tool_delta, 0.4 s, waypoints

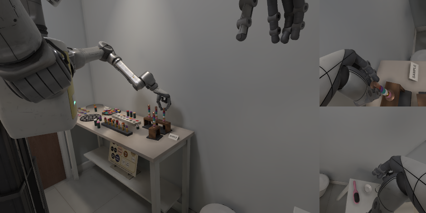R 200 -39 359, 0 100 0, 91 0 42, 104, tips 9 -10 133, 25 112 135, 7 113 135, -11 113 131. L 18 328 1105, -1 100 0, -100 -2 -5, 12, tips 16 -37 134, 26 -66 135, 6 -65 135, -11 -47 61. Base. Camera 1298, -1 27 96, 100 2 0

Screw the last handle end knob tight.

R501499499500500500500 L499499500502501399509t499505500i500496500m500496500r500500500 B500500500
